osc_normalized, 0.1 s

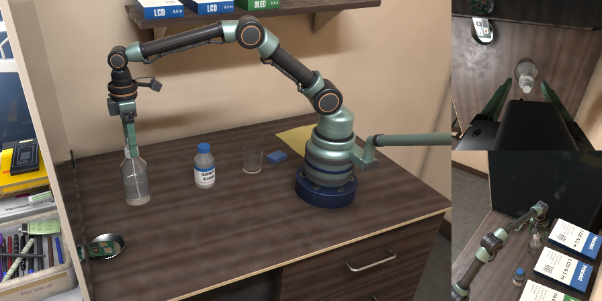R 514 -160 908, 1 0 -100, 0 -100 0, 64. Camera 618 741 1421, -33 -79 -52, -92 38 0

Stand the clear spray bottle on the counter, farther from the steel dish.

[0.000, -0.001, -0.021, 0.000, 0.000, 0.000, -0.37]
